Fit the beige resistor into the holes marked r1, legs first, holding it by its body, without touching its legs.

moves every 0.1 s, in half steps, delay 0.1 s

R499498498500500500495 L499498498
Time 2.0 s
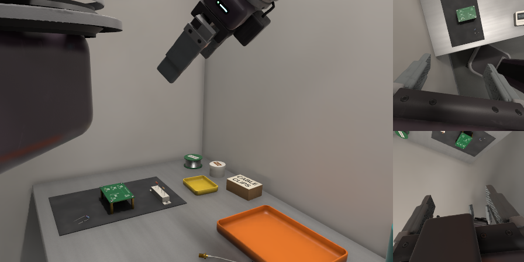C515 R499511362445566551456529415094e510409317 L415516388537592510515504401094e387408339

R498504504504496495500
R496512509510488490490
R498524520517478478500
R497534532526470469488
R493544536532462463500
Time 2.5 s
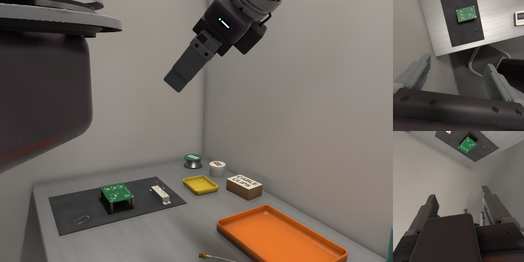C515 R499515365446567551471542414068e511411320 L416516388537592510515504401094e387408339

R491548540535456457487
R492548542537454456500
R491548540537454456488
R490550538534454455500
R487550538533454453488
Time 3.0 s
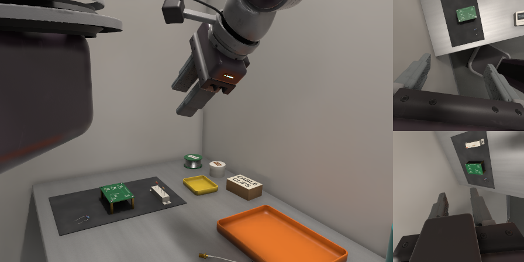C515 R497529377451571551528568432042e512421331 L416516388537592510515504401094e387408339

R487548538531454454500
R488550535531452454488
R487552533531450454500
R486552531530450455495
R485552530530450455500
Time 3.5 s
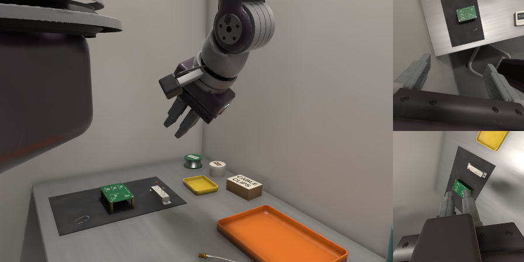C515 R494544387458575551577559477013e508432341 L415516388537592510515504401094e387408339

R485554525527450454500
R485556522525450455500
R486552520524452458500
R487548514522458462500
R488542511519464468500
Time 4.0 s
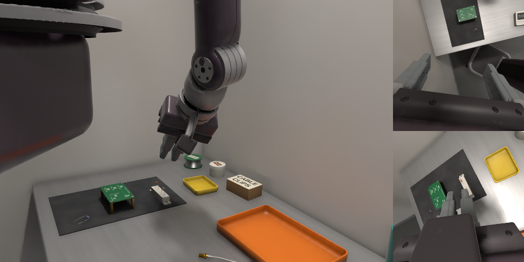C515 R490559394464578551593524529013e503446347 L415516388537592510515504401094e387408339

R491534508514470473500
R493526504511476480500
R497518502507484484500
R497512499506490490500
R499506498
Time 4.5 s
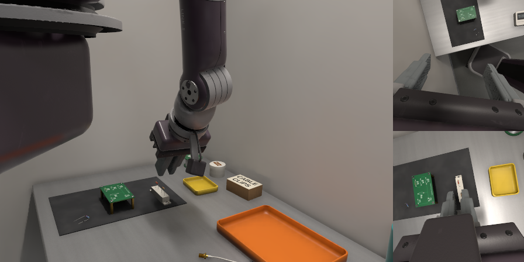C515 R488567396468580551586502552013e499454348 L415516388537592510515504401094e387408339

R499500498
R499498498499500498500
hold
hold
hold
hold
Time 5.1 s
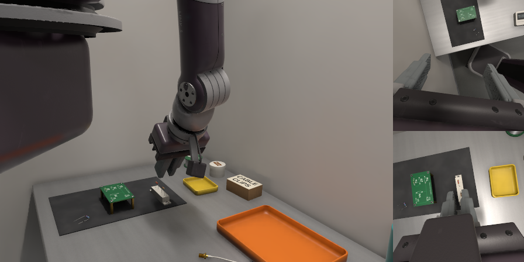C515 R488567396468580551585500553013e499455348 L415516388537592510515504401094e387408339

hold
R498496497
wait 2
R500502500
R495514507e494520497 Le500498500
R489526518e486534499 Le501498502
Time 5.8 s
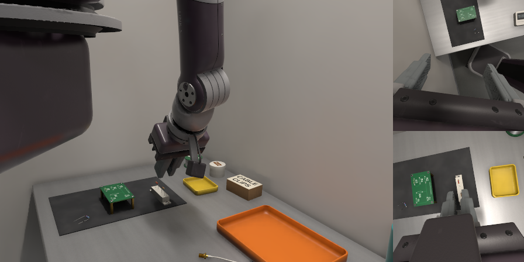C515 R488568396468580551585500553013e499455348 L415516388537592510515504401094e387408339

R489530518
R493530511499500498500
R496522505
R498512501
R499504498
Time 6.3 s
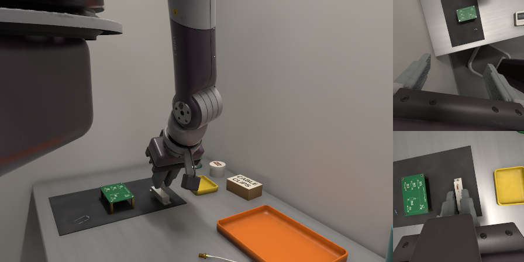C515 R486576400469581550585500553013e496464349 L415516388537592510515504401094e387408340

hold
R499498498
hold
R499498498500500500487
hold
hold
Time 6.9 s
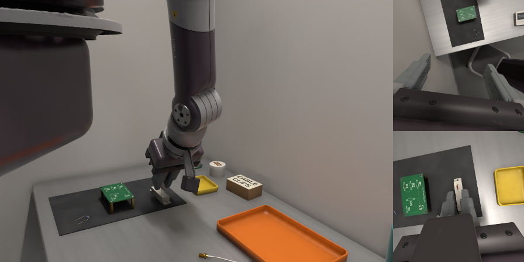C515 R486576400469581550585500553002e496464349 L415516388537592510515504401094e387408340

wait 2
R499496498
R499492498
R501486497
R501482497
R499480498
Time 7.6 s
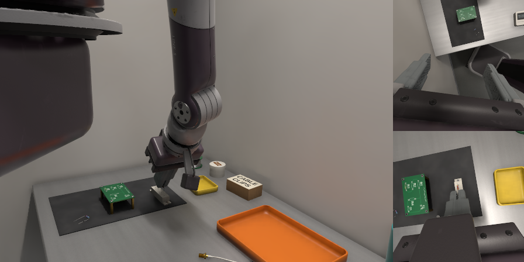C515 R486575400469581550585500553002e496463349 L415516388537592510515504401094e387408340

R497480499
R487478501
R474478499
R464484498
R456490500
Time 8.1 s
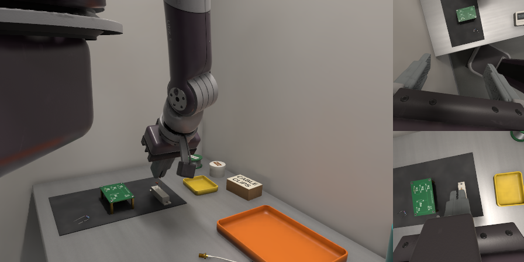C515 R483569400469581550585500553002e494458348 L416516388537592509515504401094e387408340

R456496500
R464500498e473506490 Le500498500
R474500499e481506488
R485500497e488506491 Le500500500
hold
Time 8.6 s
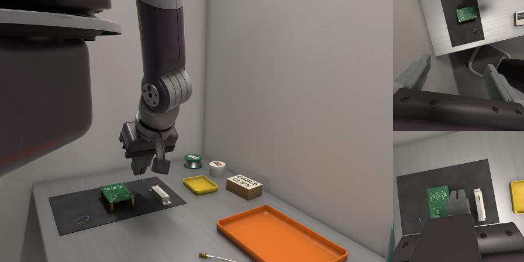C515 R474569400469581550585500553002e486458346 L415516388537592510515504401094e387408340

R498500497
hold
hold
R486498496
R471498494
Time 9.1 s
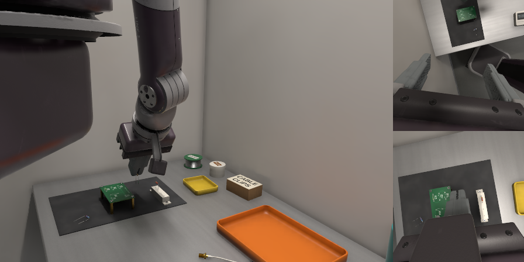C515 R473569400469581550585500553002e486458345 L415516388537592510515504401094e387408340

R464500491499500503500
R467500491
R475500493
R486500496
R493500500
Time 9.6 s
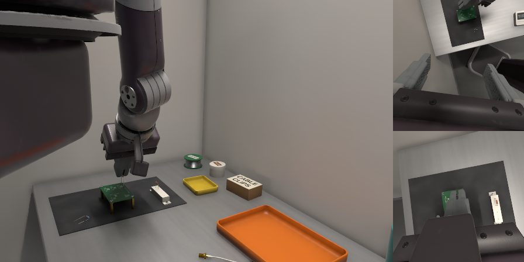C515 R465569399468581550585501553002e481459344 L415516388537592510515504401094e387408340

R494502501
R497502502
R498500501
R498498501
hold
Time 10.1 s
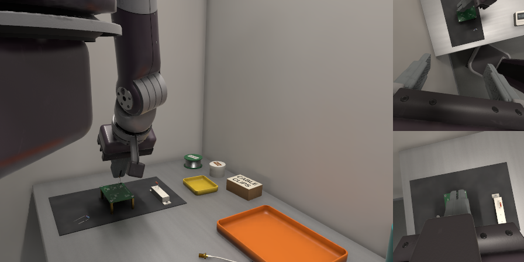C515 R464570400468580550585501553002e480460344 L415516388537592510515504401094e387408340

hold
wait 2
R500500500
R500502500
hold
R498500501500502500500
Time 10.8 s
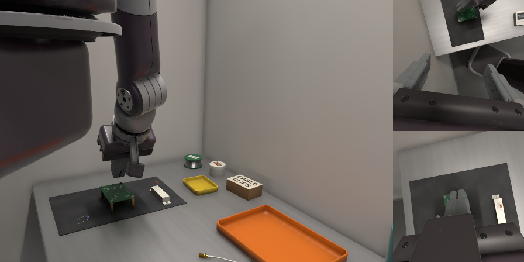C515 R463570400468580550585501553002e480460344 L415516388537592510515504401094e387408340

hold
hold
R499500498
hold
hold
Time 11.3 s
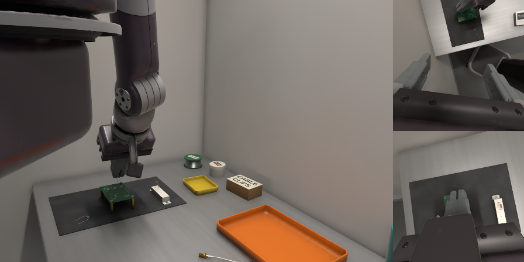C515 R463570400468581550585501552002e480460344 L415516388537592510515504401094e387408340

R498502501
hold
hold
R501498497
hold
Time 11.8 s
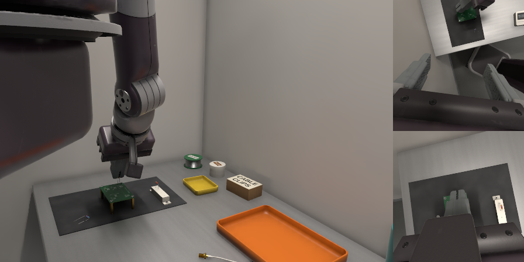C515 R463571401468581550585501552002e480461345 L415516388537592509515504401094e387408340

R501500497
R501502497
R499504498
R499506498
R502508499
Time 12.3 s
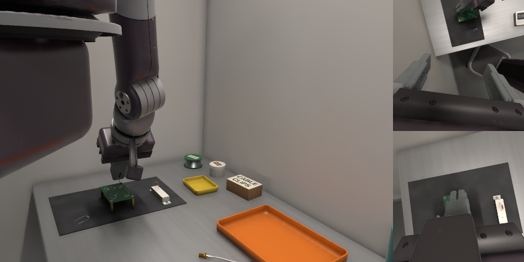C515 R463572401468581550585501552002e480461345 L415516388537592510515504401094e387408340

R501508497
R501510497
R499510498
R499508498
R501506497
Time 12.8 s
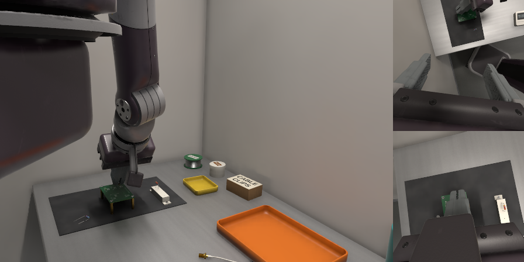C515 R463575401468581550585501552002e480464345 L415516388537592510515504401094e387408340

hold
hold
hold
R499500498500500500511
hold
hold
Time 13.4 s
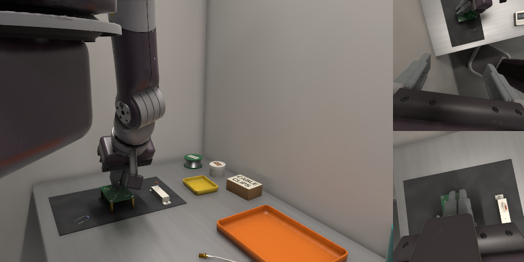C515 R463576400468581550585501552013e480465346 L415516388537592510515504401094e387408340

hold
R502492499
R501482497
R503466494500500500525
R508452486
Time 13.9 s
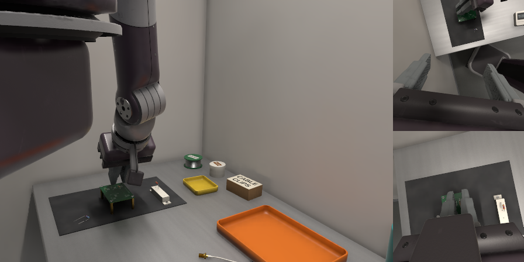C515 R463573400468581550585501552013e480464345 L415516388537592509515504401094e387408340

R513444479500500500526
R517440469
R517450469e511452480
R513468479e511466491 Le500500500
R509484488
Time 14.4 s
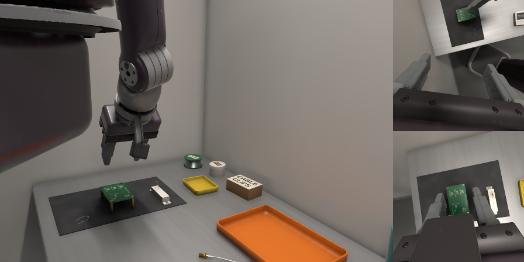C515 R467559394469580550585501552050e482450339 L415516388538592509514504401094e387408340

R503494494
hold
hold
hold
hold
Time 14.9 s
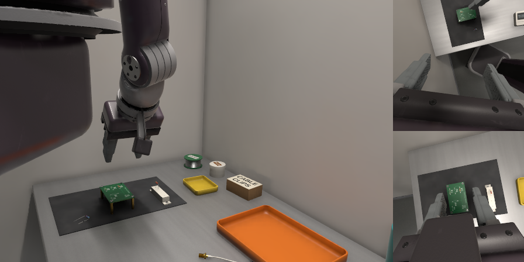C515 R468558393468581550585501552050e483448338 L415516388537592510515504401094e387408340

hold
hold
hold
hold
hold
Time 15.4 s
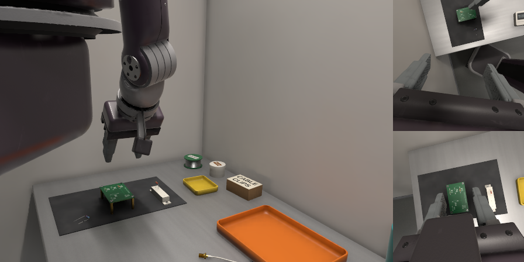C515 R468558393468581550585501552050e483448338 L415516388537592510515504401094e387408340

done
